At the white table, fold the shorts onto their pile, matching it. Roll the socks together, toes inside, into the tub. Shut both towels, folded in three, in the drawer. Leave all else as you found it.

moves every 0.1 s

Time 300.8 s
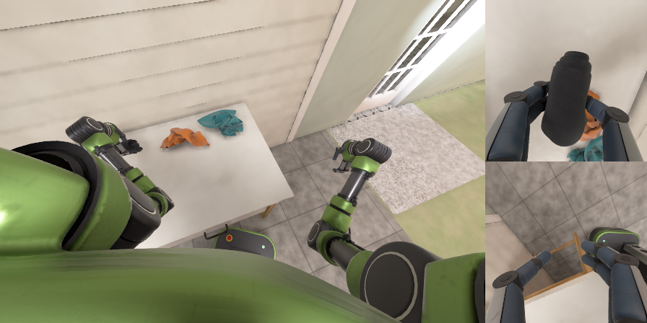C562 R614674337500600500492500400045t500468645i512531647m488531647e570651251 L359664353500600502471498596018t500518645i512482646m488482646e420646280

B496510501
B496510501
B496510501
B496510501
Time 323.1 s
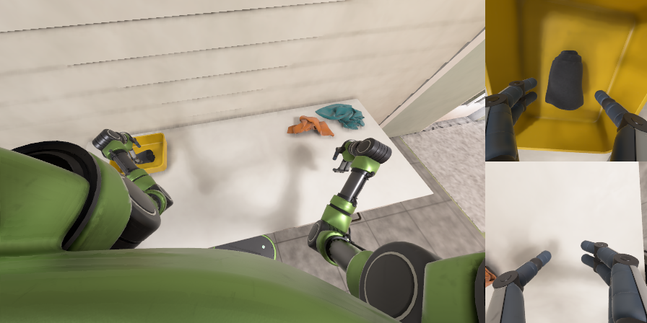C562 R614674337500600500492500400045t500468645i512531647m488531647e570651251 L354690363499600503474497597088t500553645i512448647m488448646e419645283

L504460494
L506460493
L508461491
L508462491
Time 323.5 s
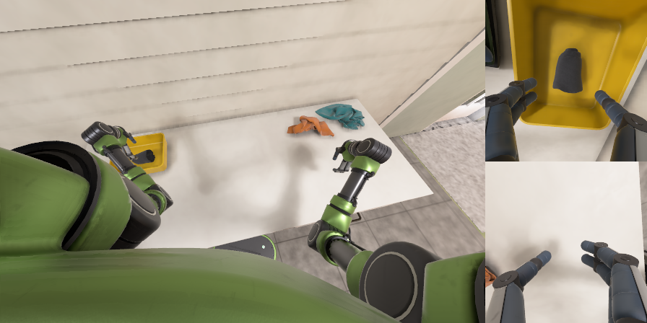C562 R614674337500600500492500400045t500468645i512531647m488531647e570651251 L356677361499600503474497597088t500553645i512448647m488448646e419645283

L507468491
L505475493
L503485495
L502492497
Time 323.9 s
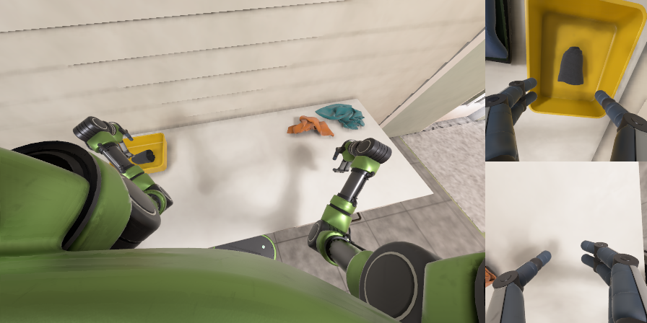C562 R614674337500600500492500400045t500468645i512531647m488531647e570651251 L357669359499600503474497597088t500553645i512448647m488448646e419645283

L501497498
hold
hold
B500498501
B502493504
